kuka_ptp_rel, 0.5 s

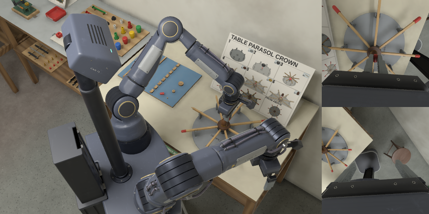R joints 1 8 6 100 -21 75 19, 404 -262 332, 0 0 -100, -15 -99 0, 110. L joints 7 50 35 96 -53 62 -4, 478 83 141, -1 0 -100, -85 -52 1, 12. Torso joints 589. Base. Camera 3 -648 1364, 15 59 -80, 94 -34 -8

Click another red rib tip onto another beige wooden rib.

R: PTP_REL {A1 -0.02, A2 -0.08, A3 0.02, A4 -0.10, A5 0.03, A6 0.18, A7 -0.03}
L: PTP_REL {A1 -14.93, A2 17.91, A3 -1.32, A4 -28.76, A5 0.28, A6 8.91, A7 -1.86}
L: GRIP(0.0)
SET_torso({t1 -1.0})
